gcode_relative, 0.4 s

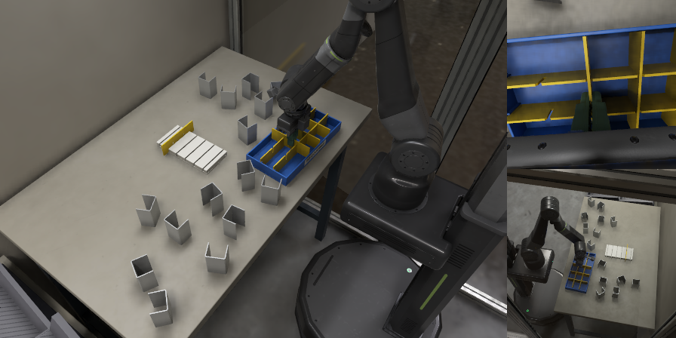R 403 17 49, 0 -1 -100, -6 -100 1, 2. Base. Camera -22 839 960, 38 -54 -75, -82 -57 0

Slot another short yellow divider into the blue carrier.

G91 G1 X0.0 Y0.7 Z-9.4 A0.0 B0.0 C0.0 S19.8
